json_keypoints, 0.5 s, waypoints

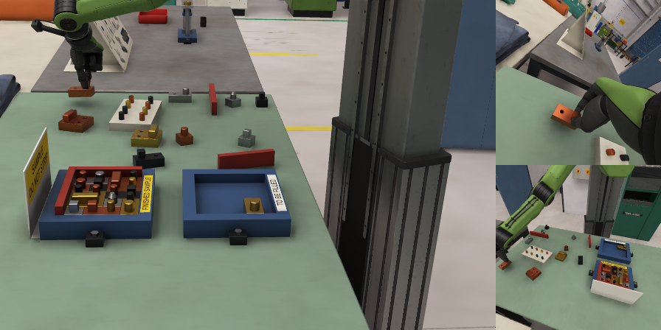R 369 -618 60, -2 0 -100, -54 -84 1, 1, tips 15 36 124, 17 60 125, 6 45 63, -10 43 55. Base. Camera 685 1065 558, -38 -84 -39, -91 40 4
{"arm": {"points": [370.8, -617.7, 179.8, 374.4, -608.7, 59.8, 363.0, -626.4, 59.9], "thumb": [15.2, 36.1, 124.2], "index": [16.7, 59.6, 125.3], "middle": [6.4, 44.7, 62.5], "ring": [-10.0, 42.8, 55.3]}, "base": [0.0, 0.0, 0.000]}

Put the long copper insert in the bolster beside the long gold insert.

{"arm": {"points": [370.5, -637.1, 225.6, 369.7, -641.4, 105.2, 362.9, -660.0, 107.6], "thumb": [19.9, 66.1, 110.2], "index": [21.4, 31.1, 111.1], "middle": [6.4, 44.8, 62.6], "ring": [-10.0, 42.0, 55.8]}}
